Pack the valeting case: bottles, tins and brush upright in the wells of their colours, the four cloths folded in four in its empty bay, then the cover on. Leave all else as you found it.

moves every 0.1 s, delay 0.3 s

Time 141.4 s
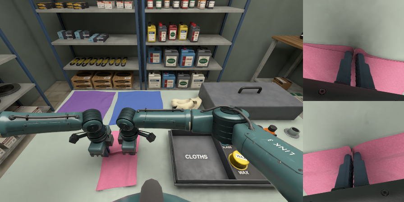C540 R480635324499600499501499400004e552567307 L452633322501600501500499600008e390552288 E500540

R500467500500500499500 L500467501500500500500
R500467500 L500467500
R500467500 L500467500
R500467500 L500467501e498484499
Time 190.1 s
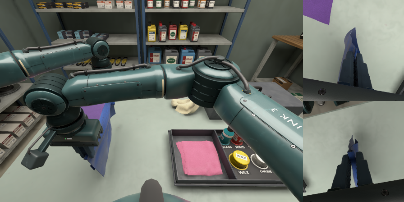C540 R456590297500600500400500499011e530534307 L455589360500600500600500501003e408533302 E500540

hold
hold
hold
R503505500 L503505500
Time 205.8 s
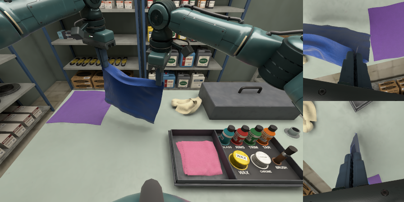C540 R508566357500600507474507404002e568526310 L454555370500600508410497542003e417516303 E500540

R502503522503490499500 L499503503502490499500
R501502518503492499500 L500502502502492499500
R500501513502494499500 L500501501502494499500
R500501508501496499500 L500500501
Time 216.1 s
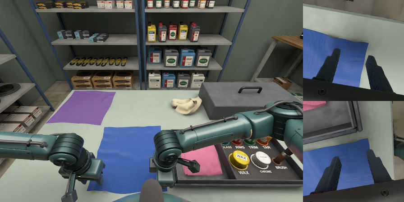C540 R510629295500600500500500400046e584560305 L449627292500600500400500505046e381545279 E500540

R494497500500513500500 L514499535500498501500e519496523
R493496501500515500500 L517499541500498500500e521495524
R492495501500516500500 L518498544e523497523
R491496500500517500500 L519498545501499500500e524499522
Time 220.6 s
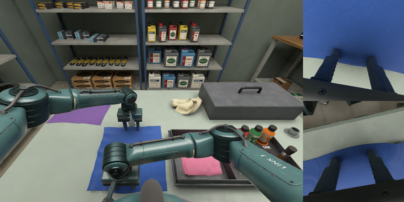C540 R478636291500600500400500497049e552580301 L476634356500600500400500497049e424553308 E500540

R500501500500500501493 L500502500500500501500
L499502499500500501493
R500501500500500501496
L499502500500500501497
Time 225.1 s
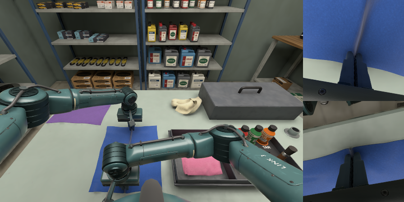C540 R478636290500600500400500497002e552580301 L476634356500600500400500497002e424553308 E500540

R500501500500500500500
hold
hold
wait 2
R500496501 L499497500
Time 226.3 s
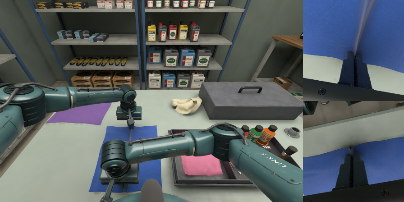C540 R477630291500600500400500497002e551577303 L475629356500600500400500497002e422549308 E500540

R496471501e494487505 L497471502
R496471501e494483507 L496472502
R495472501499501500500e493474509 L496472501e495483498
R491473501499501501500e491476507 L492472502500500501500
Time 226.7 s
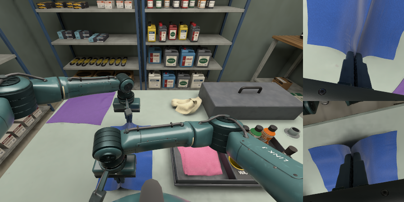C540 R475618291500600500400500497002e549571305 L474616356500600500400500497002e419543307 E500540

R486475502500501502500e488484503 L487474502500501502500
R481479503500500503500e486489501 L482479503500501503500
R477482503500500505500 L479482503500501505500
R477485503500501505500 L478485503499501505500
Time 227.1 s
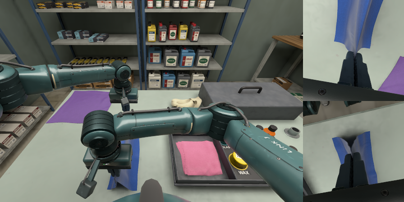C540 R472606292499600500400499498002e544562308 L470604357499600500400499497002e416536306 E500540

R478487503500501505500 L480487503499500505500
R482490502500501504500 L484490503500500504500
R488493502 L488494502
R495497501 L494498501500500501500
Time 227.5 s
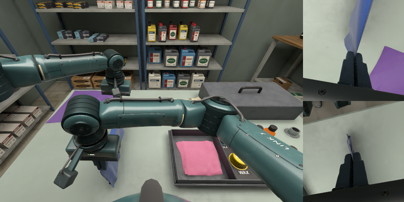C540 R463598293493600499400493499002e538559307 L462596358493600499400493499002e414532305 E500540

R498499500500500501500 L499499500500500501500
R500500500 L501500500
hold
hold
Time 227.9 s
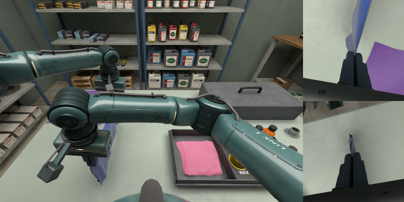C540 R458595294490599499401490500002e536558307 L458594358490599499401490499002e413531304 E500540

hold
hold
hold
hold
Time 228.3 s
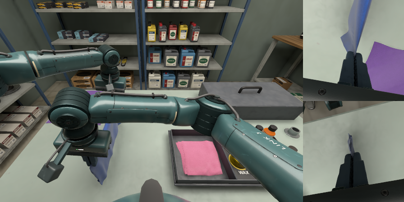C540 R458595294489599499401489500002e536558307 L458594358489599499401489499002e413531304 E500540

hold
hold
hold
hold
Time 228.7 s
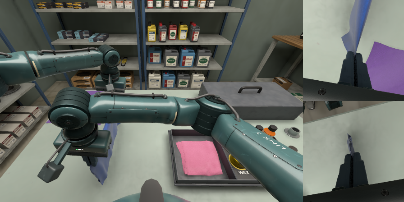C540 R458595294489599499401489500002e536558307 L458594358489599499401489499002e413531304 E500540

hold
hold
hold
hold
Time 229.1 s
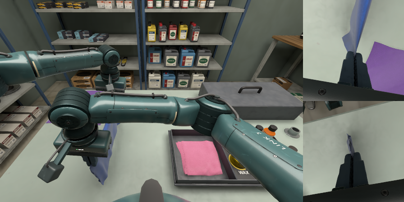C540 R458595294489599499401489500002e536558307 L458594358489599499401489499002e413531304 E500540

hold
hold
hold
hold
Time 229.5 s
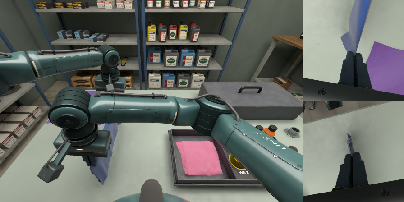C540 R458595294489599499401489500002e536558307 L458594358489599499401489499002e413531304 E500540

hold
hold
hold
hold
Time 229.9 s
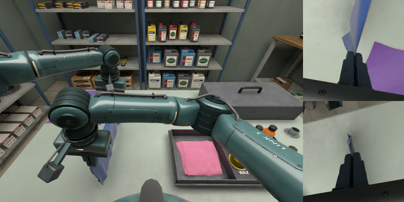C540 R458595294489599499401489500002e536558307 L458594358489599499401489499002e413531304 E500540

R503506501500500501500 L503505501500500501500
R508511502500500502500 L508511502500501502500
R513515503500500503500 L513515503500501503500
R515517502 L516516502501500503500
R517517501500500502500 L517517501501500502500
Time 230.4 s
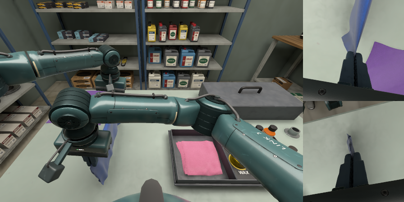C540 R459597294488599499401488500002e539560307 L459596359488599499401488499002e415532305 E500540

R518517500 L517518500e517505506
R519517500501500501500 L518517500500500501500e517507505
R518517500501500501500 L519516500501500502500e519507505
R518518500500500501500 L519517500
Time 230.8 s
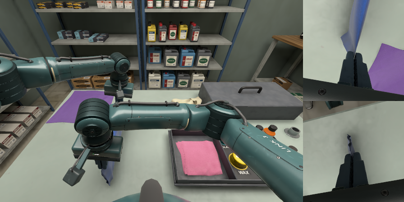C540 R466604295485599499401485500002e548565307 L466603359485599500401485500002e422535308 E500540

R519517500 L519516500
R519517500500500501500 L518516500500500501500
R518517500500500502500 L518517500
R519517500 L519517500500500502500
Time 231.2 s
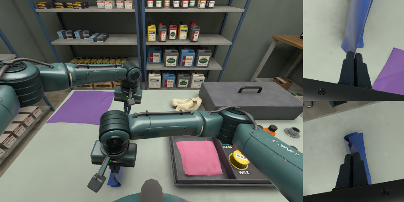C540 R474612295483599500401483499002e558569306 L474610360483599500401483499002e430539310 E500540

R519517501500500501500 L519517500
R518517501500500501500 L519517500501500501500
R518516500500500502500e523504493 L518517500501500501500
R519517500e523503493 L518517500
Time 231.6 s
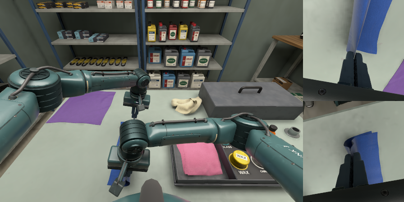C540 R482619295482598500402482499002e568573304 L482617360481598500402481499002e440544311 E500540

R519517500500500501500 L519516500500501501500
R518517501500500501500 L519517500500501502500
R517516500500500501500 L518515500
R514513500500500501500 L514512500
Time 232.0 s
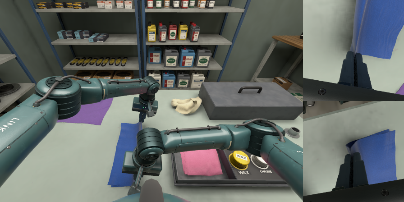C540 R490627295479598500402479499002e578576301 L490625360480598500402480499002e450550311 E500540

R509508500 L509508500
R505504500 L504505500
L501502500500500501500
hold
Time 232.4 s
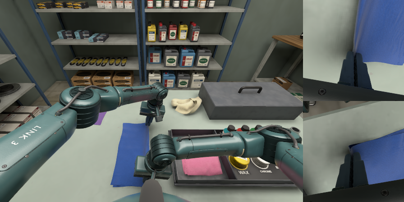C540 R497633295478598500402478499002e584577297 L496631360478598500402478500002e459555308 E500540

hold
hold
hold
hold
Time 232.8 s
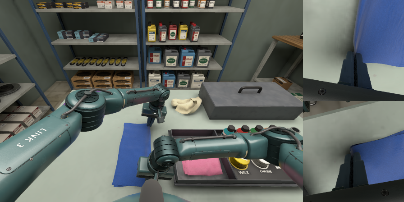C540 R498633295478598500402478499002e585577297 L497632360477597500403477500002e460555308 E500540

L499501501
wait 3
R500500500500500501518 L500500500500500500518
hold
L500500500
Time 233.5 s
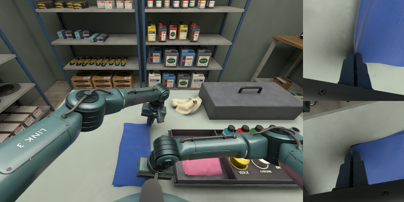C540 R498633295478598500402478499002e585577297 L497632360477597500403477500002e460555308 E500540

hold
R501500500 L502500500
R503499500 L504499500
R506497500 L506497500
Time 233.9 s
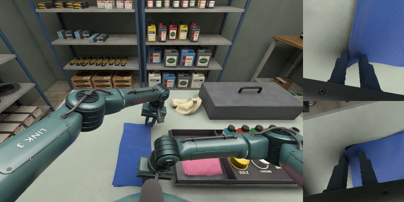C540 R498633295477597500403477499020e585577297 L497632360477597500403477500020e460555308 E500540

R508495500 L508495500
R509494500 L509493500
R510492500 L510491500
R510489500 L509488500
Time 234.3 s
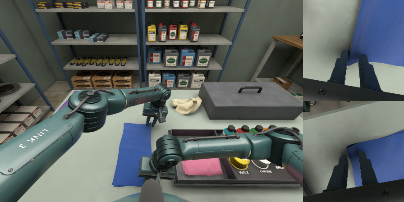C540 R500632295477597500403477499020e588576296 L499631360477597500403477500020e463555308 E500540

R509486500 L509486500
R506484500 L506484500
R504483500 L504483500
R502487500 L502487500
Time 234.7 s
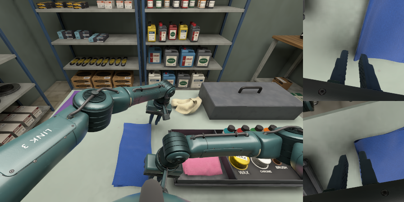C540 R504628295477597500403477499020e592574296 L503626360477597500403477500020e466553307 E500540

R501494500
hold
hold
R500500501500497499500 L496500499500502499500e493494504
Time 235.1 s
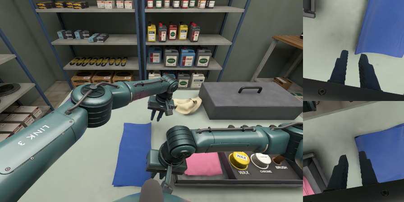C540 R505622295477597500403477499020e593571297 L505621360477597500403477500020e466550308 E500540

R500499503501495498503 L491499497499504499503
R500499505501492498500 L483499495499508498500
R501499507501488497500 L478499492499512497500
R501498509502486496500 L474498490498514496500
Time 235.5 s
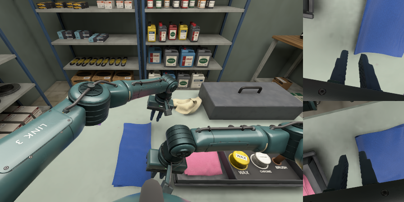C540 R505622296479598500402479496023e592571297 L503621359478598500402478503023e462549309 E500540

R501497510502485496505e494488509 L472498489497515496505
R502497510502484496500 L470498489497516496500
R502497510502484496503 L470498488498516496503
R502498510502484496500 L470497488498516496500
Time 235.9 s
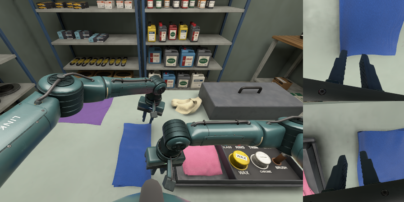C540 R506621299484599498404484476028e590567300 L492620355484599502404484523028e443545311 E500540

R502498510502484496503 L471498488497516497503e463494493
R501498510502484496500 L471498489497516497500e465492491
R501498510502484496500 L470498489497515496503
R501499510502484496500 L470498488498515496500
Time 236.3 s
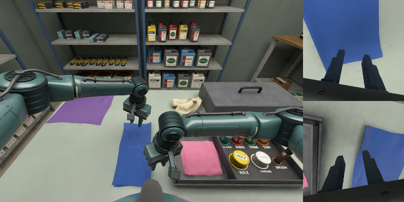C540 R507620304490599498412490453034e587563303 L479618350490599503412490546034e425542309 E500540

R500500511502484495505 L472499487498516497500
R500499511502485496500 L477499487498516497500
R499500510502484496500 L482501486498516496505
R499501512501484497500 L489502486498516498500
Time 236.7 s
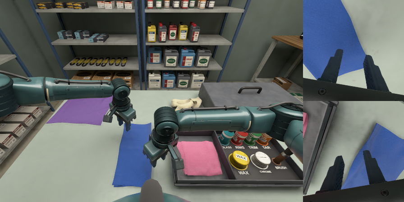C540 R507620308497600499426497433039e584560305 L466618345496600502425496566037e409541303 E500540

R497501513501484499505 L494503489499516499500
R496502513500484500500 L498503490499516500500
R495503513500484500500 L501503489499516500504
R494504513500483500500 L503504489500516500500
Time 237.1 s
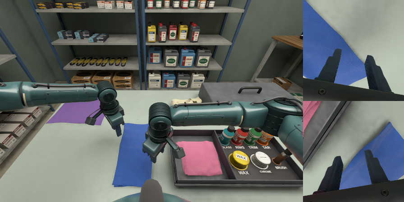C540 R506620313501600500444500417044e581558307 L461619339500600500443500582042e402542299 E500540

R494505513501483500504 L504505488500516500500e500499500
R493505513501484500500 L505505488500516501500e501497501
R493505513500484500500e491498503 L506505488500517500504
R493505513500483500500e490497503 L506505488500517500500
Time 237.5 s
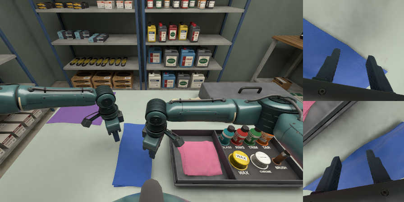C540 R504622319501600500467500406048e577558308 L462621335501600500464500593046e400542298 E500540

R493505513500484500504 L505505489500516500500
R494506509500486500500 L505506491500513500500
R496506507500489500500 L505506494500510500500
R494509505500494500500 L506509495500506500500
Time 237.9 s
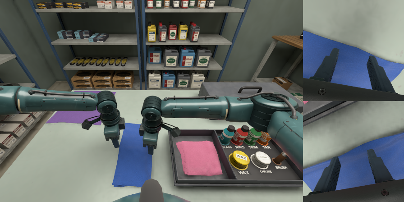C540 R501624324501600500491500400052e573557309 L464623329500600500489500599050e401542299 E500540

R492513503 L507512496
R493514502 L507513498
R494511501 L506512499500500500500
R497507500 L503507500
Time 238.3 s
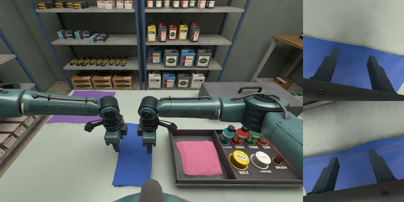C540 R498628327501600499501499400052e569559309 L467626327500600500499500600050e403544300 E500540

hold
L500500500
hold
hold
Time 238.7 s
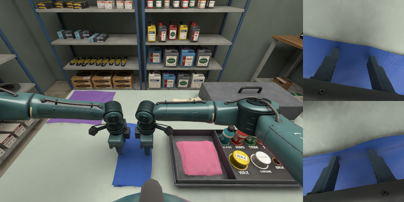C540 R497631327501600500501500400052e567561309 L468630327500600500499500600050e404546300 E500540

hold
L500499500
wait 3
R500504501 L500504501
R499507502501500501500 L500508502499501500500
R499508502 L500508502
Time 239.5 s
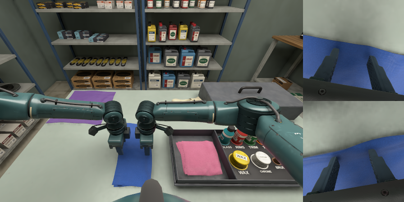C540 R497631327501600500501500400052e567561309 L468629327500600500499500600050e404546300 E500540

R500507502 L500506501
R500506501 L500506500
R499505500 L500505500
R499504500 L500504500
